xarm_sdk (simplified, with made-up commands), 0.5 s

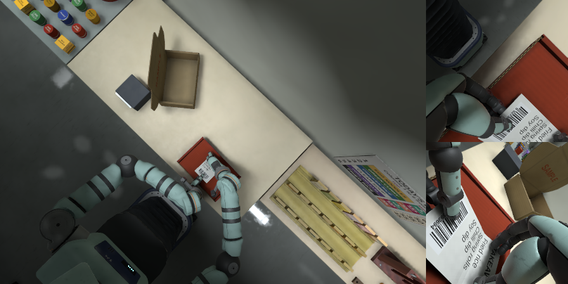R 589 -2 868, 10 -1 -99, 19 98 1, 42, tips 12 12 104, 17 66 105, 3 67 105. L 506 -2 886, 81 8 -58, 58 -12 81, 0, tips 13 -33 105, 18 -46 105, 3 -45 106. Base. Camera 587 -2 2084, 5 6 -100, 69 -72 0
right.set_servo_cartesian([589.0, -2.0, 867.5, 179.3, 5.9, 169.2])
right.set_gripper_position(439)
right.move_thumb(12.3, 11.9, 104.3)
right.move_index(17.4, 65.7, 105.3)
right.move_middle(3.2, 66.6, 105.1)
left.set_servo_cartesian([505.6, -2.4, 885.6, 125.6, -8.2, 90.1])
left.set_gripper_position(0)
left.move_thumb(12.9, -32.9, 105.1)
left.move_index(17.7, -45.8, 105.1)
left.move_middle(3.0, -44.5, 106.1)
base.move(0.0, 0.0, 0.0)

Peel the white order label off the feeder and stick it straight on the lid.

right.set_servo_cartesian([588.9, -2.9, 860.7, 179.9, 5.8, 169.3])
right.set_gripper_position(447)
right.move_thumb(13.1, 12.7, 104.4)
right.move_index(18.4, 68.7, 105.3)
right.move_middle(3.3, 66.8, 105.2)
left.set_servo_cartesian([505.9, -2.3, 885.6, 125.6, -8.1, 90.1])
left.set_gripper_position(264)
left.move_thumb(12.9, -22.0, 104.2)
left.move_index(17.6, -63.6, 104.2)
left.move_middle(3.0, -56.4, 105.1)
base.move(0.0, -0.1, 0.0)
